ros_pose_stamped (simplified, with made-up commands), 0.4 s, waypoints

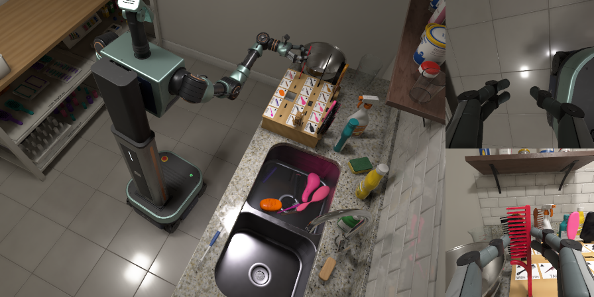R 655 -510 1143, 11 -99 1, -99 -11 0, 31, tips 0 -24 145, 12 25 147, -12 25 147. L 132 352 385, 7 13 -99, -2 -99 -13, 32, tips 0 25 145, 12 -24 147, -12 -23 146. Base. Camera -652 -812 2193, 48 27 -84, 54 -84 4
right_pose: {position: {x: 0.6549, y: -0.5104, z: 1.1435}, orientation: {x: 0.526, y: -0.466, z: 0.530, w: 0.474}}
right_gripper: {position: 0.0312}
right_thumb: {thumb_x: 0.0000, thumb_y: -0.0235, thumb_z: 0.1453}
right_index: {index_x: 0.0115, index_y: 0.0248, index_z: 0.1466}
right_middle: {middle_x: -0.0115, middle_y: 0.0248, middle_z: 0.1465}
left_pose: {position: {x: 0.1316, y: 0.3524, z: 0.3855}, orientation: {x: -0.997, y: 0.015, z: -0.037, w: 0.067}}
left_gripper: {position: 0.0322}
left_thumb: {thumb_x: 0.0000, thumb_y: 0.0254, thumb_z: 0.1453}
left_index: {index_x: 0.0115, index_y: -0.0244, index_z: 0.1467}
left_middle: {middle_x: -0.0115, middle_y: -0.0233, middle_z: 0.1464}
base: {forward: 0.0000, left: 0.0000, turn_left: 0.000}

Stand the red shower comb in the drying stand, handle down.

right_pose: {position: {x: 0.6544, y: -0.5120, z: 1.1339}, orientation: {x: 0.527, y: -0.464, z: 0.532, w: 0.473}}
right_gripper: {position: 0.0163}
right_thumb: {thumb_x: 0.0000, thumb_y: -0.0101, thumb_z: 0.1406}
right_index: {index_x: 0.0115, index_y: 0.0139, index_z: 0.1436}
right_middle: {middle_x: -0.0115, middle_y: 0.0139, middle_z: 0.1436}
left_pose: {position: {x: 0.1315, y: 0.3523, z: 0.3855}, orientation: {x: -0.997, y: 0.015, z: -0.037, w: 0.067}}
left_gripper: {position: 0.0324}
left_thumb: {thumb_x: 0.0000, thumb_y: 0.0255, thumb_z: 0.1453}
left_index: {index_x: 0.0115, index_y: -0.0239, index_z: 0.1467}
left_middle: {middle_x: -0.0115, middle_y: -0.0240, middle_z: 0.1461}
